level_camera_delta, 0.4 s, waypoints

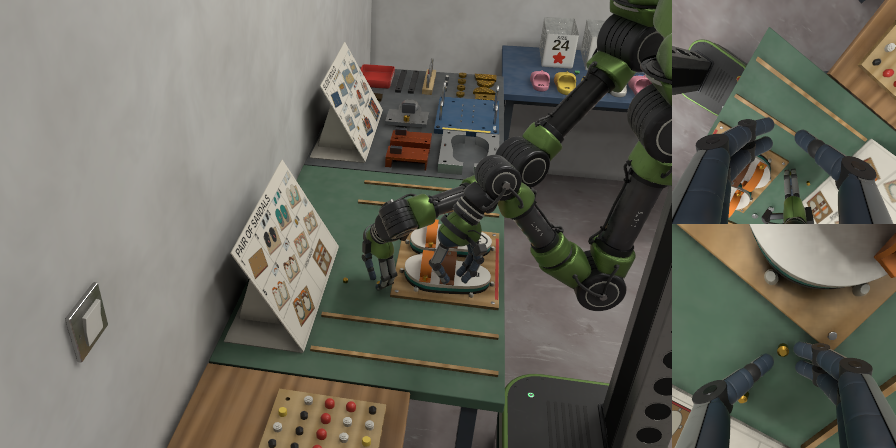R 103 1116 1406, 0 100 0, 55 0 -83, 22, tips 0 -20 145, 12 19 146, -12 19 147. L 247 909 1159, 0 100 0, -94 0 -33, 23, tips 0 20 145, 12 -19 147, -12 -19 146. Base. Camera 1139, 0 56 83, 100 0 0

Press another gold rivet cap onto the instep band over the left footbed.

R500502500500500500491t500505500i500495500m500494500 L500500500t500500500i500500500m500500500 B500500500
